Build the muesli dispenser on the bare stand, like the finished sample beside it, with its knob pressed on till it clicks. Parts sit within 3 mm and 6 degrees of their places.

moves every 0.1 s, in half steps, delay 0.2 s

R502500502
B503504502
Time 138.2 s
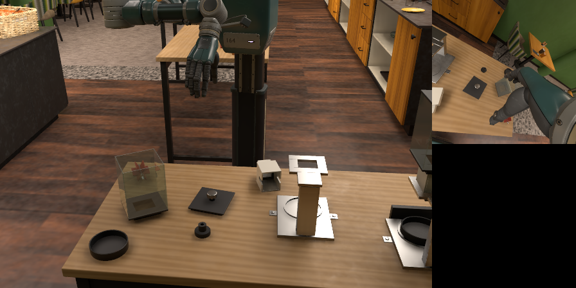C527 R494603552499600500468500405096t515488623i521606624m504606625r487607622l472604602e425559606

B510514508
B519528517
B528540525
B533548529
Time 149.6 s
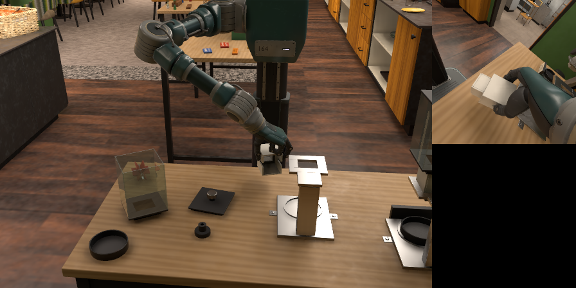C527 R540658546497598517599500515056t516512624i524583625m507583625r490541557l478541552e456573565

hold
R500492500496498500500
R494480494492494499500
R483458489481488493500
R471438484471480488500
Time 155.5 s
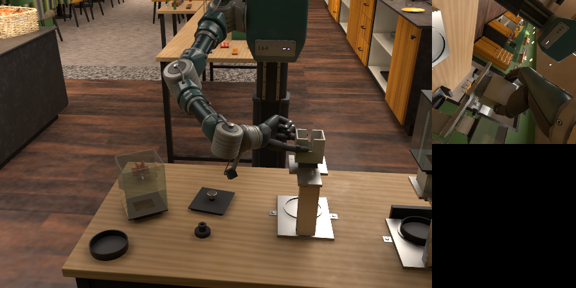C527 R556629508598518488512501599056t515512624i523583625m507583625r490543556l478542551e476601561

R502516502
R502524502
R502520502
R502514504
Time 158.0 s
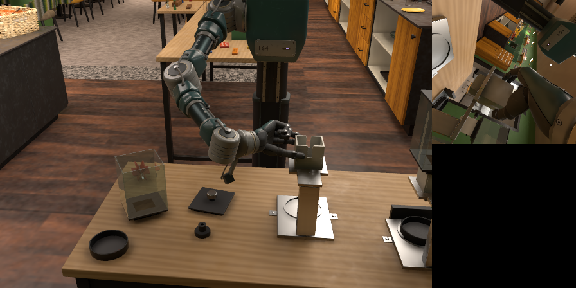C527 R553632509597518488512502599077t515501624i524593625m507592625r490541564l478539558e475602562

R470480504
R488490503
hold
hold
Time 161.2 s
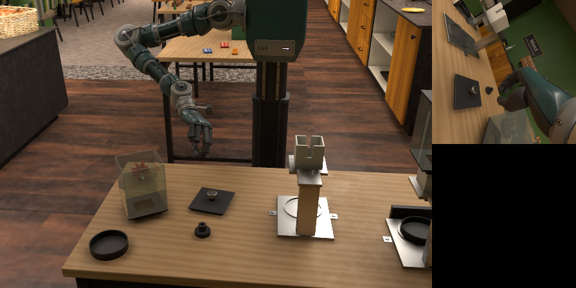C527 R485651539488580442560459431012t515534624i524560626m507560625r490540566l479539560e426591640

R460512531502556476500
R456510531500556476500
R456512533498556476500
R454510533494556476500
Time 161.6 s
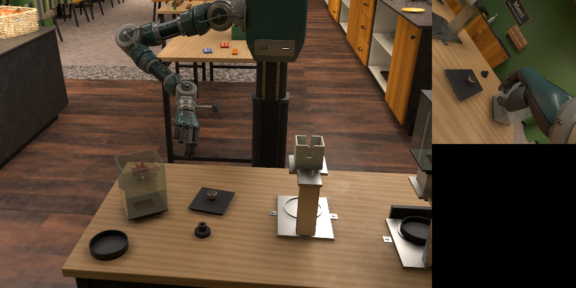C527 R476654545482585450522455414012t515534624i524560626m507560625r490540566l479539560e426591644

R454510535492556476500
R454508535490556479500
R453510537488554479500
R451510540486554479500
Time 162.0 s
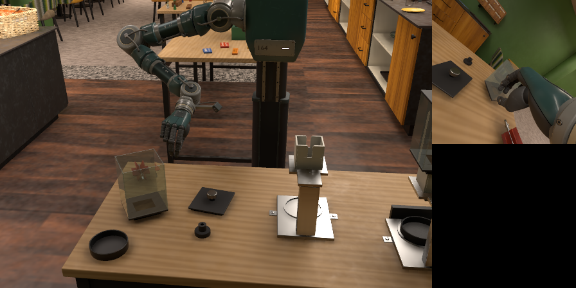C527 R466656552478587455480451415012t515534624i524560626m507560625r490540566l479539560e427592647

R447512540485556481500e505510510
R445514542483556483500e504510506
R443518542483556485500
R441528542481554487500
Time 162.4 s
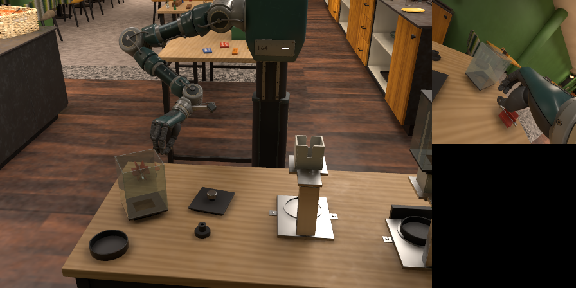C527 R456658559475586456444450434012t515534624i524560626m507560625r490540566l479539560e428595649

R444538536481550489500
R460542525488534495500
R479538510
R494524500500504500500
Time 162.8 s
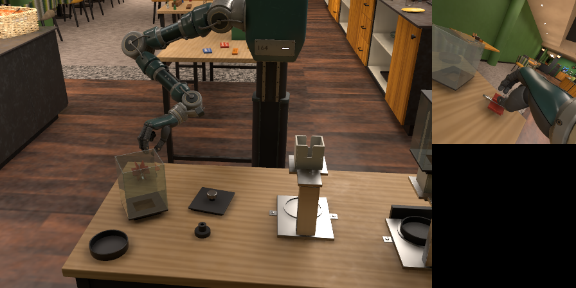C527 R444663567467583455420450466012t515534624i524560626m507560625r490540566l479539560e430599651

hold
hold
hold
R504504498
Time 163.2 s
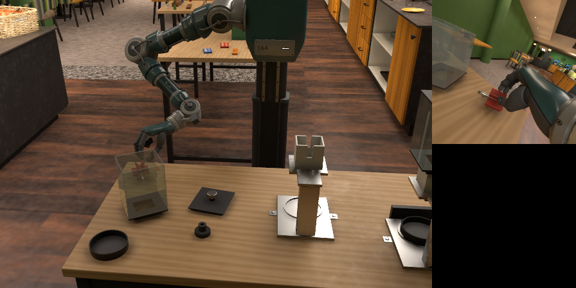C527 R440669568465582456418450473012t515534624i524560626m507560625r490540566l479539560e432603651

R504508496
R500512496
R496514498
R494518498
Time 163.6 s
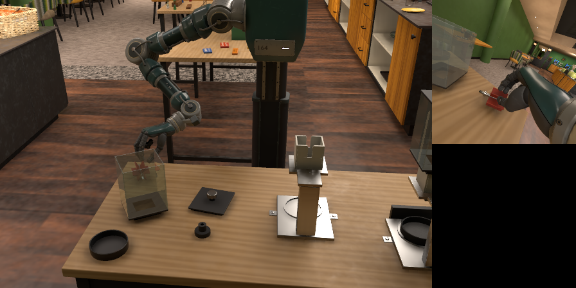C527 R441670568465583456418450473012t515534624i524560626m507560625r490540566l479539560e432604651

R492520497
R492518497
R492514499
R496508500
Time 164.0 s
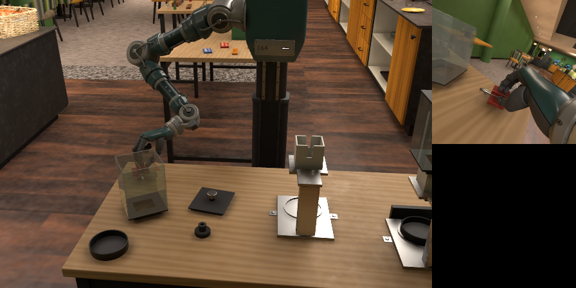C527 R439673567465583456418450473012t515534624i524560626m507560625r490540566l479539560e433606651

hold
hold
Rt499501501i500497500m500498501
Rt499503501i500495500m500496501
Rt499504500i500494500m500495500
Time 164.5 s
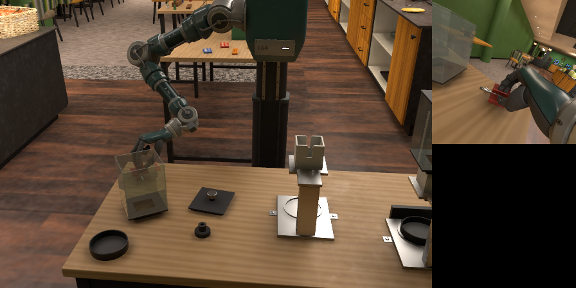C527 R438675567465582456418450473011t516534624i524560626m507560625r490540566l479539560e434606651

Rt500505500i500494500m500494499
Rt500505500i500499500m500499500
Rt500504500i500501499
Rt500505498i499494498m499496498r500500499l500500499
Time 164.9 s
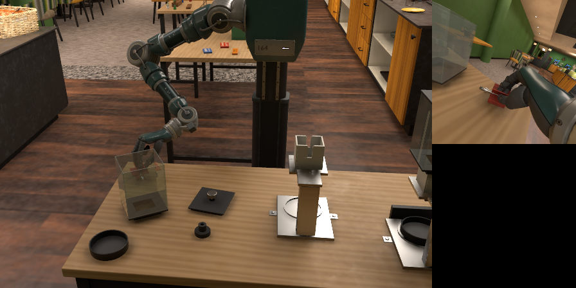C527 R438675567464583456418450473002t515539624i524555626m507556626r490540566l479539560e434606651

Rt501510496i498490497m499492496r500500497l501500497
Rt502515493i497487496m499489495
Ri497490496m499491496r500500497l501500497
Rr500500497
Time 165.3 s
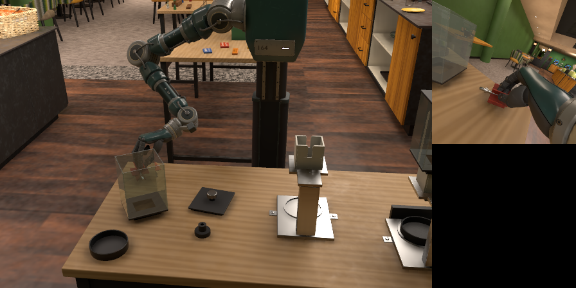C527 R438675567464583456418450473000t515541624i524554626m506555625r490540565l479539559e434606651

R502492500r500500497l500500498
R502478500r500500497l500500498
R502450500
R502430500m500493497r500501497l500501498
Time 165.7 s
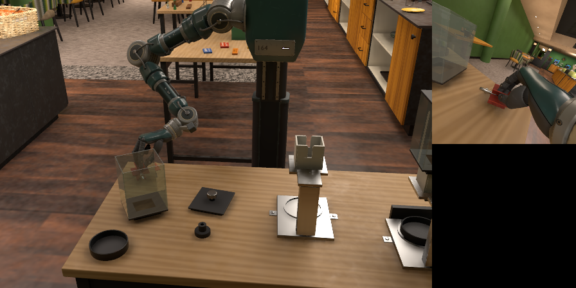C527 R438675567465583456418450473000t515540624i523553626m505554625r490540562l479539556e434606651

R502430500
R502448500
R502472500500500502500m500493496r499501498l500501498
hold
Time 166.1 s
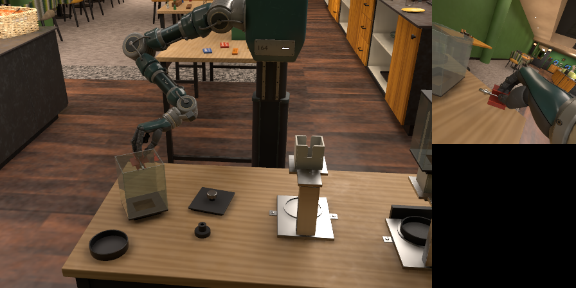C527 R438664567465583456418450473000t514540624i523553625m506554625r490541558l479540553e430598651

hold
Rr500502499l500501499
hold
R510498497500498500500
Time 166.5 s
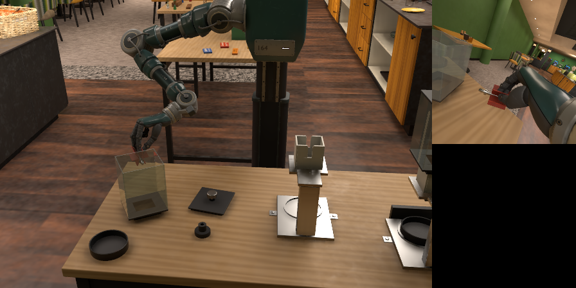C527 R438660567464582456418450473000t514540624i523553625m506554625r490542556l478541551e429596651

R523498488504494500500
R548496473512488501500e507528487
R577494456522478504500e514548475
R596490441530468506500
R605488432537462509500
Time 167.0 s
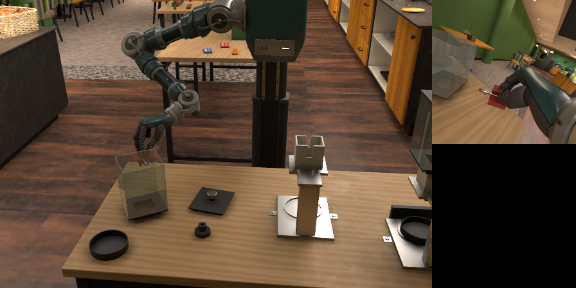C527 R442660564466584458419451468000t514540624i523553625m506554625r490543556l478542550e430599650

R601484429539458513500
R595480429539456515500
R585476428537454517500
R579472428538456521500e527530406
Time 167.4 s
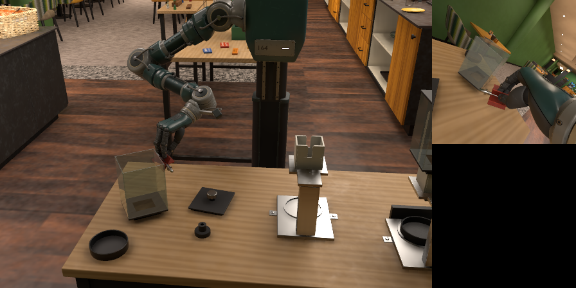C527 R461658552469590471433457439000t514540624i523553625m506554625r490543556l478542550e436614640

R571468425536456526500e529520398
R565466421534456528500e529510396
R558468418530456530500
R552472414528456532500
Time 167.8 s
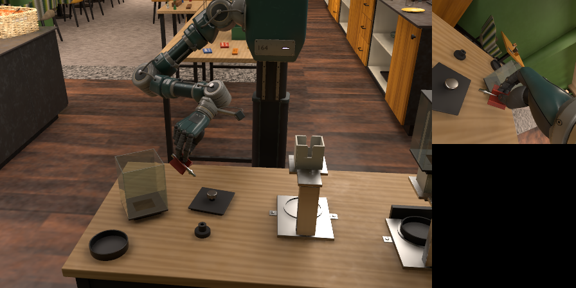C527 R477653538462591485461470413000t515540624i523553625m506554625r490543556l478542550e442621621

R548480408526456534500
R541488401524456534500
R535500393521456537500
R524510388517456537500e533472423
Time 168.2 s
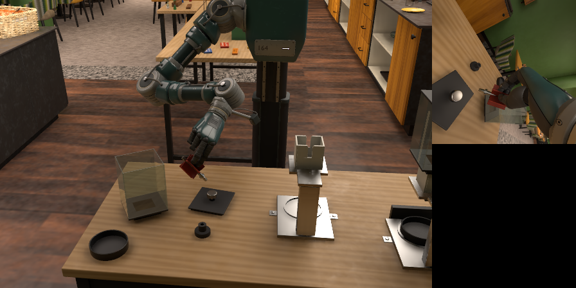C527 R486648520446584490494485401000t515540624i523553625m506554625r490543556l478542550e450621600

R518526388513460537500t502516494i499492497e533474433
R513542397508464533500
R511552425506474524500
R505550464503484512500
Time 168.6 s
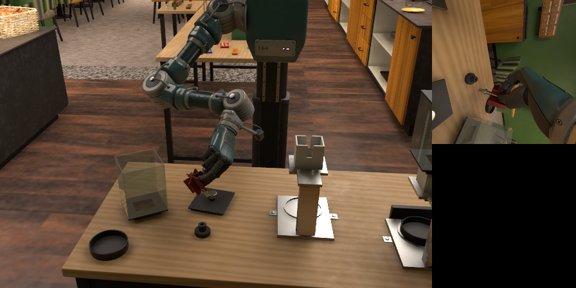C527 R491649497430569483525501403000t515540624i524553625m506554625r490543556l478542550e457616584

R501536492
R500520504
hold
hold
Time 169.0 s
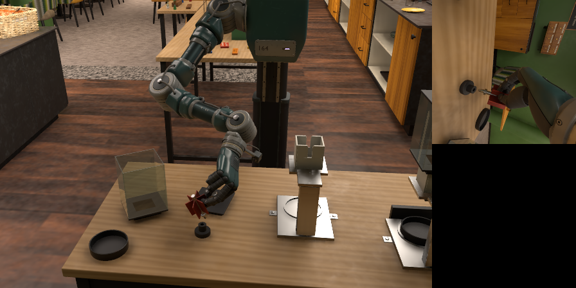C527 R492657487425562476536508407000t515540624i524553626m506554625r490543556l478542550e462617580

hold
R498508502496500502500
R494514504496500504500
R494518506496500504500
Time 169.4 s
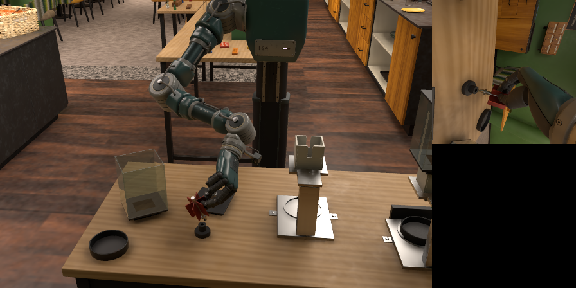C527 R491659487425562476536507407000t515540624i524553626m506554625r490543556l478542550e462617580

R498512504
R502508502
R502502500
R500504498
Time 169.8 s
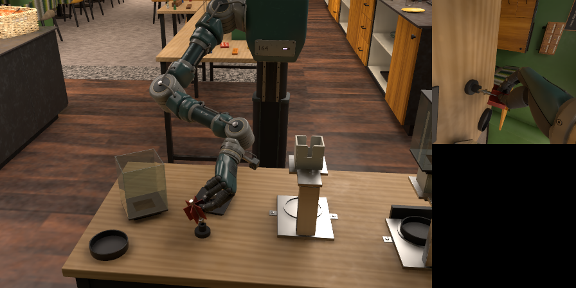C527 R490662487424560474536505407000t515540624i524553626m506554625r490543556l478542550e462619582

R496504496500500502500
R498504498498500504500
R500506502494500506500
R506504506489500511500
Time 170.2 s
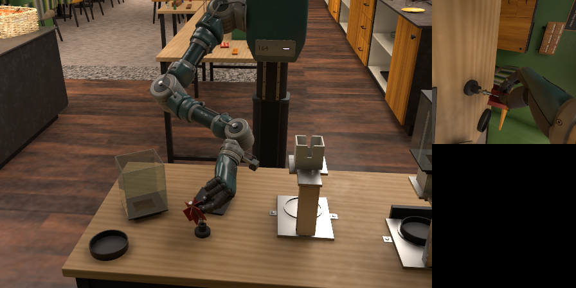C527 R490662486424559474536506407000t514541624i524552625m506555625r490543556l478542550e463619581

R511502511485500515500
R515506515481500519500
R515508515479500522500
R515510513479500522500
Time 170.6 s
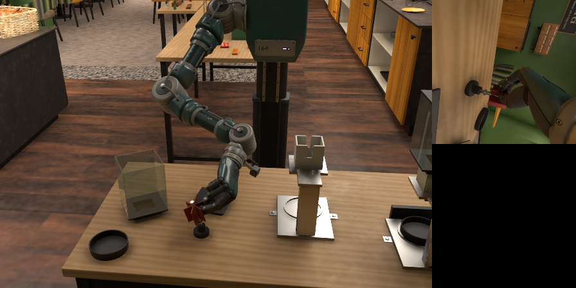C527 R490663487420553470536502407000t514541624i524552625m506555625r490543556l478542550e464620582

R515508513481500519500e518512499
R511508511487500515500
R509502507491500511500
hold
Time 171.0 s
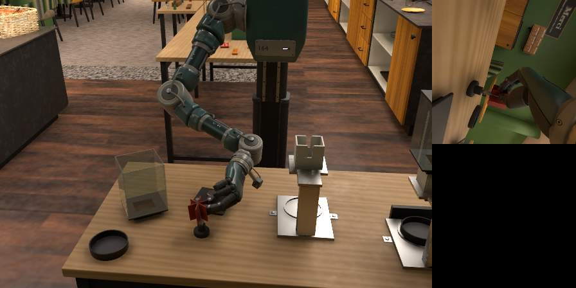C527 R493665490414535464536494407000t514541624i524552625m506555625r490543556l478542550e468624583

R504500504
hold
hold
R500504500t505528486i496486494m499485492r500499501l501499501
R500510500t508543472i493477488m498478486
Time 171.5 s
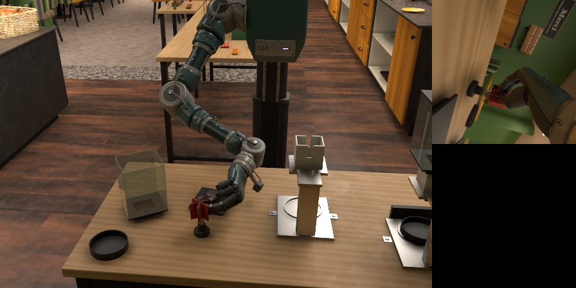C527 R493665490412531463537492407000t514541624i524552625m506555625r490543556l478542550e469625583

R500516502t510547465i492475485m498475483r500500501
R500516502t510547465i492474485r500501500
R498522502m498475483l500501500
R498526500
